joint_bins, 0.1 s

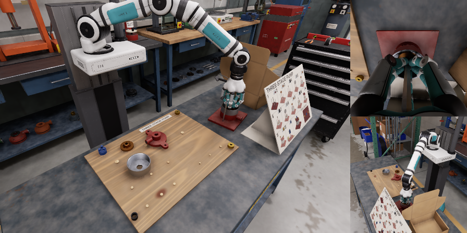R joints -36 64 61 0 55 -9, 619 407 88, -1 0 -100, 71 70 0, 15, tips 0 -15 146, 12 -4 145, 8 11 147, -10 14 146, -18 -6 146. Torso joints 786. Base. Camera 1030 -377 609, -59 56 -59, 68 73 1

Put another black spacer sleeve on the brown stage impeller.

128 128 128 128 128 128 29 128 127 128 128 128 128 128 129 128 128 129 128 128 128 128 128 128 128 128
